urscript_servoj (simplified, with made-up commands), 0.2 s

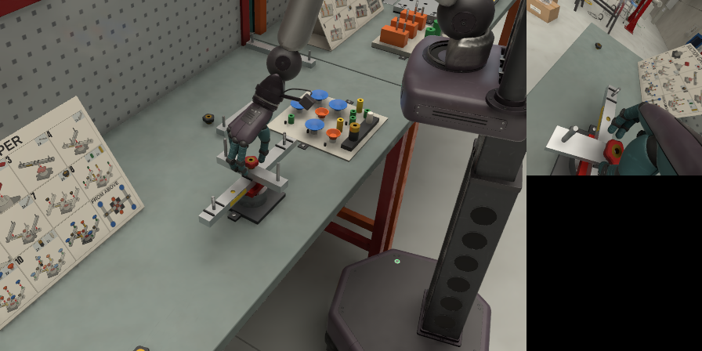R joints -1 54 33 111 9 -7 -55, 440 295 124, -1 -1 -100, 48 88 -1, 42, tips 15 18 124, 24 75 126, 6 75 125, -10 40 66, -22 39 59. Torso joints 864. Base. Camera 81 1179 909, 27 -71 -65, -94 -35 0
servoj([-0.0247, 0.9345, 0.5818, 1.9316, 0.1641, -0.1135, -0.9559])
rq_move(145)
set_thumb([0.015, 0.018, 0.124])
set_index([0.024, 0.075, 0.126])
set_middle([0.006, 0.075, 0.125])
set_ring([-0.010, 0.040, 0.066])
set_little([-0.022, 0.039, 0.059])
set_torso([0.864])
set_base([0.000, 0.000, 0.0000])

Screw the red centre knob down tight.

servoj([0.1815, 1.1324, 0.8157, 1.6980, -0.1764, 0.4377, -1.3568])
set_thumb([0.014, 0.018, 0.124])
set_index([0.023, 0.075, 0.126])
set_middle([0.006, 0.076, 0.125])
set_little([-0.021, 0.039, 0.060])
set_base([0.000, 0.000, -0.0003])
